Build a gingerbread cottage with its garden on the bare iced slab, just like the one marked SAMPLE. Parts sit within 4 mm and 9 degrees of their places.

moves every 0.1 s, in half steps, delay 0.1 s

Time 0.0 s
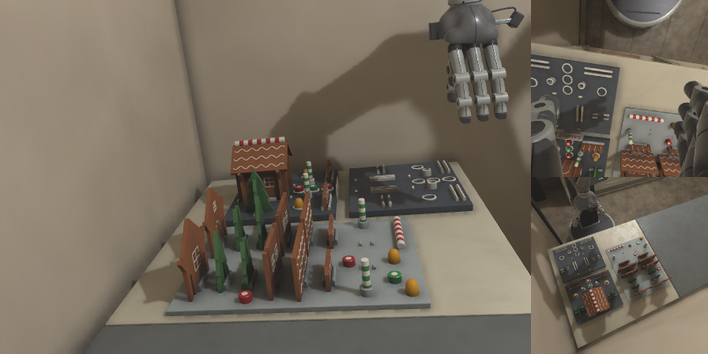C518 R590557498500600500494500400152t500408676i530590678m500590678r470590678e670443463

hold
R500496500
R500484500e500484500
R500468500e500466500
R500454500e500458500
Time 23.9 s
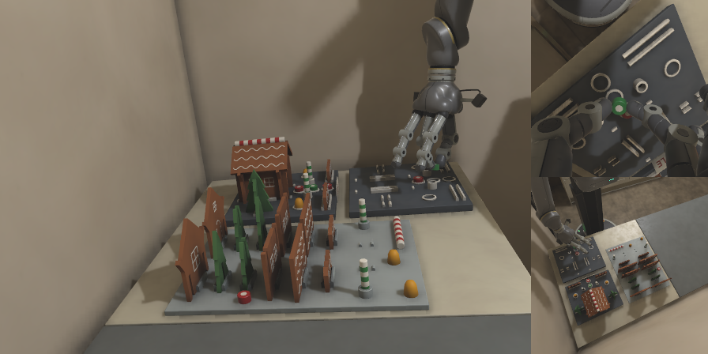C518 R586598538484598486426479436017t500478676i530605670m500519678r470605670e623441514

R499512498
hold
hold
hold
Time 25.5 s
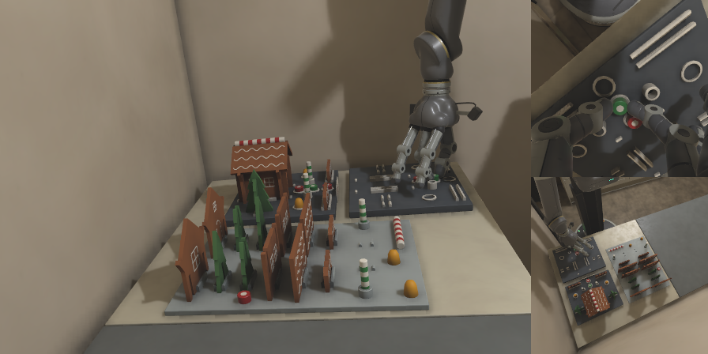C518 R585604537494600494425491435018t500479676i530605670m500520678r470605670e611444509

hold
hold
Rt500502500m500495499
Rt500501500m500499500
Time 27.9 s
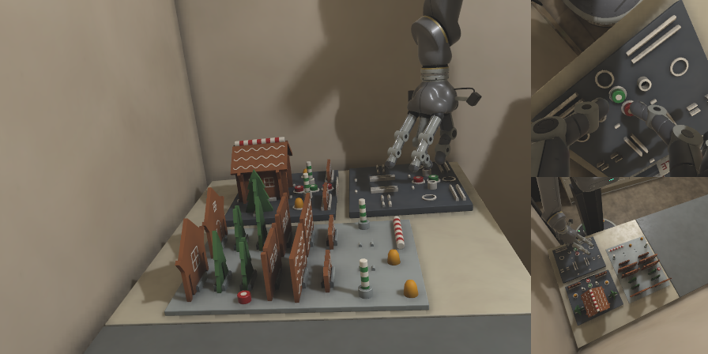C518 R585596537494600495425492435026t500474675i530623658m500523678r470623658e614438504

hold
Rt500499501i500501500m500502501r500501500
Rt500487505i500494505m500513504r500494505
Rt500464507i500482513m500533505r500482513
Rt500448504i500473518m500555502r500473518
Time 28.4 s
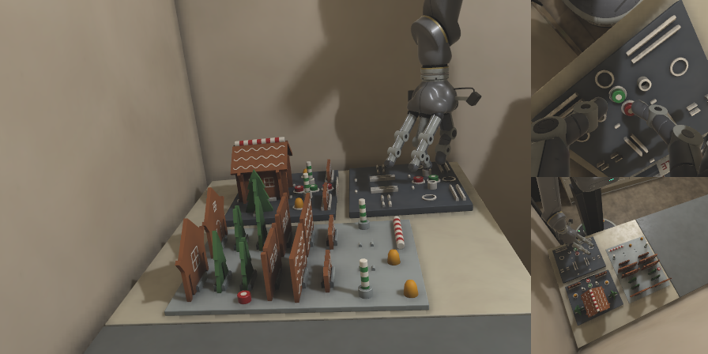C518 R585596537494600495425492435048t500464680i530618662m500535682r470618662e614439504

Rt500445497i500472516m500552498r500472516
Rm500538494
hold
Rt500488496
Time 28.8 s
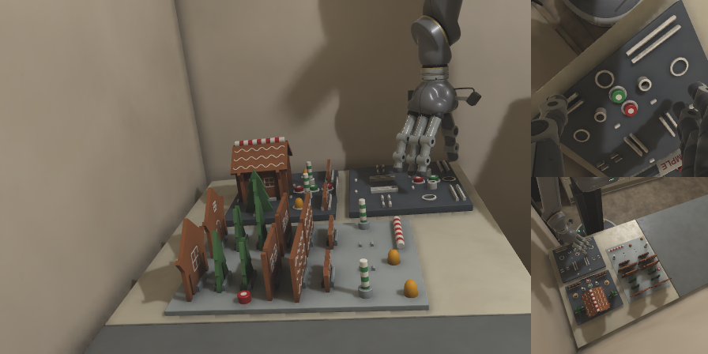C518 R585596537494600495425492435152t500412678i530592677m500588679r470592677e614439504

hold
R498496496t500503499i500493501m500495500r500493501
R494484487t500512499i500487500m500488500r500487500
R485474472i500488500m500488500r500488500
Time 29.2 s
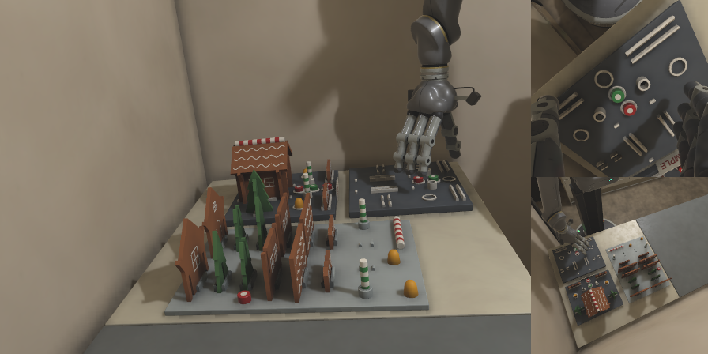C518 R584595537494600495425492435152t500410677i530587678m500587678r470587678e614438504

R473476447501502497500t500508498i500489499m500489499r500489499
R461482423t500507499i500489500m500489500r500489500
R454484411501502497500t500507500i500488500m500489500r500488500
R454486411501502497500t500507500i500488500m500488500r500488500
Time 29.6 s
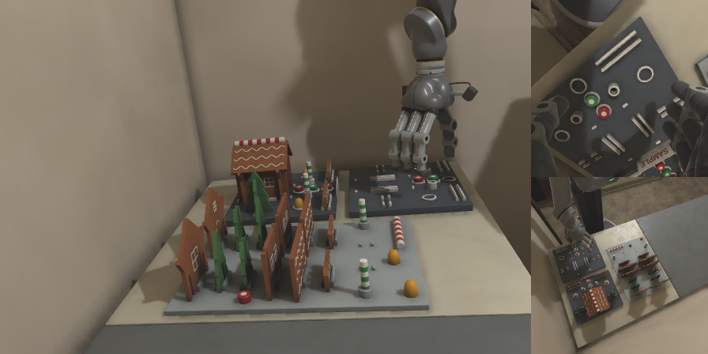C518 R578590523495600495424493436126t500422676i530572678m500572678r470572678e612434494

R454486411502502499500t500508500i500488500m500488500r500488500
R455488413502502499500t500508500i500488500m500488500r500488500
R458490420501502497500t500509500i500488500m500488500r500488500
R461494428t500509500i500488500m500488500r500488500e482498442
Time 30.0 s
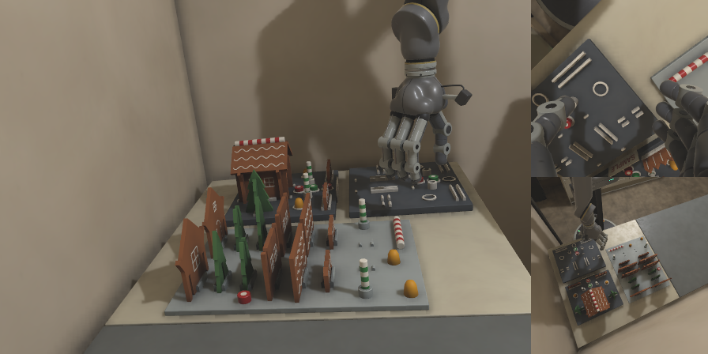C518 R568587504496600497422495437104t500430676i530557678m500557678r470557678e608431479

R462496429500502500500t500510500i500488500m500488500r500488500
R462496429500502500500t500511500i500488500m500488500r500488500
R462496429501502497500t500511500i500488500m500488500r500488500
R465500430501502497500t500511500i500488500m500488500r500488500
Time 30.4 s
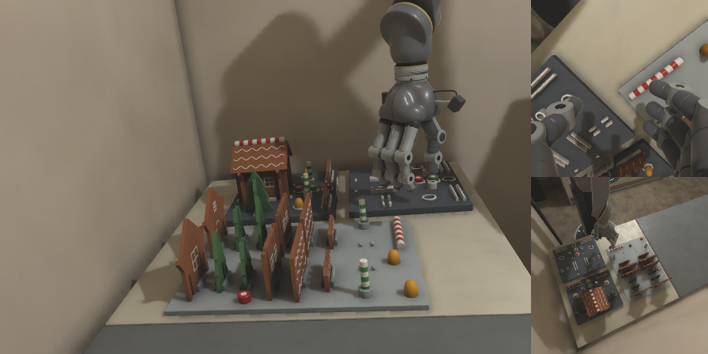C518 R560586488497600498421496438080t500441676i530543678m500544678r470543678e604431467

R463502431t500510500i500488500m500488500r500488500
R462502429500502500500t500511500i500488500m500488500r500488500
R464504429t500512500i500490500m500490500r500490500
R462508429501502497500t500512500i500495500m500495500r500495500
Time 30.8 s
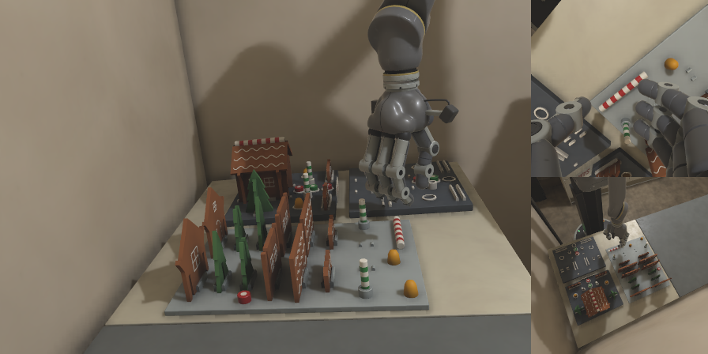C518 R551587470498600499420498440051t500454676i530528678m500528678r470528678e600433454

R463508431t500512500i500496500m500496500r500496500
R465510435500502500500t500513500i500498500r500498500
R471518443500502500500t500513499
R476524454t500503499i500498500m500498500r500498500
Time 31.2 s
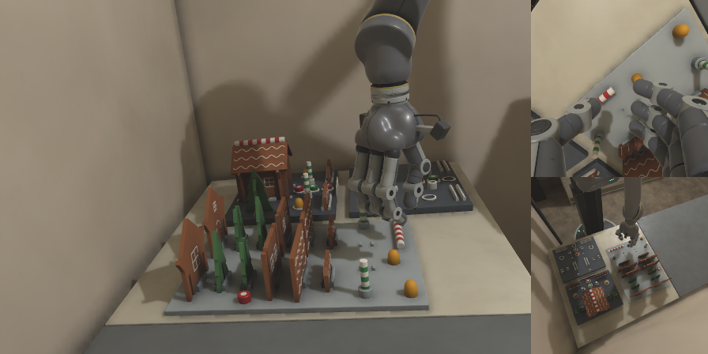C518 R543590456500600500419500441034t500468676i530525678m500525678r470525678e596437444

R481530465500500500500t500502500i500499500m500499500r500499500
R490530478t500502500
R496526491t500505499i500499499m500499499r500499499
R497520499t500504500i500501500m500501500r500501500
